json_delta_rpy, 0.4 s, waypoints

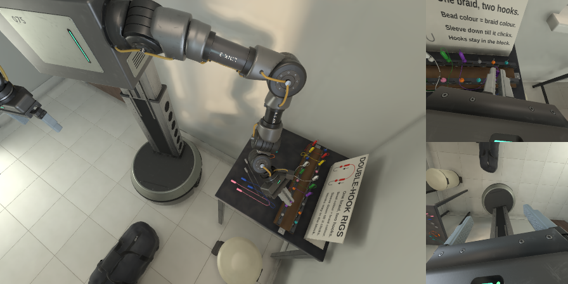R 313 -47 1188, 0 0 -100, 0 -100 0, 110. L 265 770 876, 38 70 -60, 88 -48 0, 8. Base. Camera 524 557 1689, -47 -15 -87, -25 97 -3

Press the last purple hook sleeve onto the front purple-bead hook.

{"right": {"position": {"x": -0.1, "y": -0.1, "z": -0.5}}, "left": {"position": {"x": 0.7, "y": -0.6, "z": -5.9}, "rotation": {"roll": -0.4, "pitch": -0.7, "yaw": -0.5}, "grip": 0.05}, "base": {"forward": -0.1, "left": 0.0, "turn_left": 0.0}}
